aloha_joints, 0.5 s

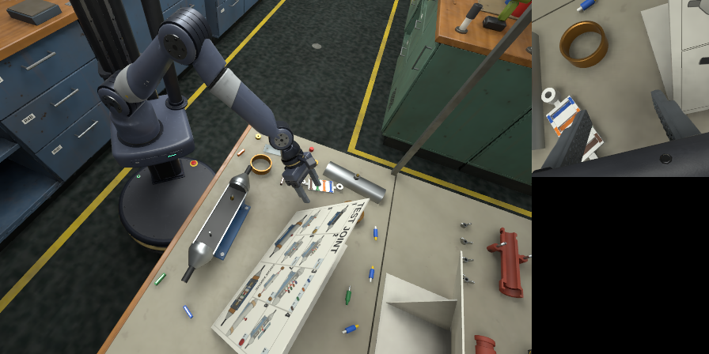R joints -51 52 73 148 -17 43, 513 494 69, 53 39 -76, 58 -81 -1, 68. Torso joints 454. Base. Camera 849 149 785, -50 26 -83, 35 93 8
[-0.881, 0.908, 1.276, 2.575, -0.305, 0.746, 0.62, 0.454, 0.000, 0.000, 0.000]

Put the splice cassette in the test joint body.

[-0.895, 0.898, 1.340, 2.031, -0.124, 1.200, 0.62, 0.454, 0.000, 0.000, 0.000]
